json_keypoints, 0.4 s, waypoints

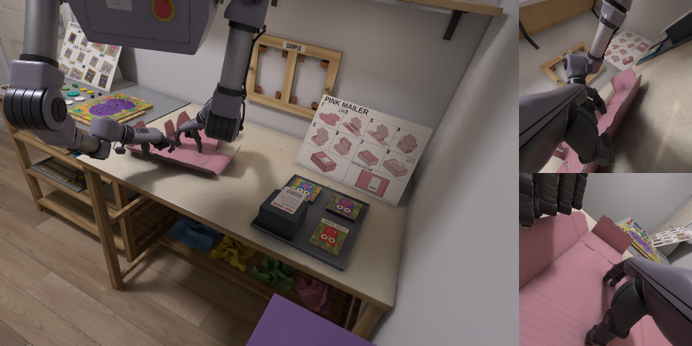R 313 -16 16, 1 1 -100, 35 94 1, 85, tips 13 -5 124, 25 95 126, 5 95 124, -11 41 65, -27 37 59. L 172 46 53, 26 -35 -90, -45 78 -44, 19, tips 12 -25 105, 23 -74 110, 5 -44 74, -11 -40 66, -27 -38 59. Base. Camera -785 -241 676, 82 -6 -56, 1 -99 12
{"right": {"points": [311.6, -16.9, 135.7, 295.1, -64.9, 15.1, 331.5, 33.1, 16.4], "thumb": [13.3, -4.6, 123.7], "index": [24.9, 95.2, 125.5], "middle": [5.0, 94.7, 124.3], "ring": [-11.4, 40.6, 65.1], "little": [-27.0, 37.4, 58.6]}, "left": {"points": [140.7, 88.6, 160.7, 163.1, 61.1, 44.4, 180.5, 30.8, 61.4], "thumb": [12.3, -25.1, 105.5], "index": [23.4, -74.4, 109.7], "middle": [5.0, -43.6, 74.4], "ring": [-11.3, -40.0, 66.1], "little": [-27.0, -37.6, 59.2]}, "base": [0.0, 0.0, 0.000]}

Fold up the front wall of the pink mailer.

{"right": {"points": [305.4, -20.0, 120.8, 288.2, -67.6, 0.7, 322.2, 28.3, 1.0], "thumb": [15.1, -1.5, 124.4], "index": [24.7, 94.4, 125.5], "middle": [5.0, 95.3, 125.5], "ring": [-11.4, 40.6, 65.2], "little": [-27.2, 37.3, 58.6]}, "left": {"points": [146.6, 85.0, 156.1, 170.4, 55.8, 40.6, 186.7, 26.7, 57.4], "thumb": [9.9, -26.0, 108.6], "index": [23.6, -74.6, 110.2], "middle": [5.0, -43.6, 74.7], "ring": [-11.3, -40.1, 66.4], "little": [-27.0, -37.6, 59.1]}, "base": [0.0, -0.1, 0.000]}
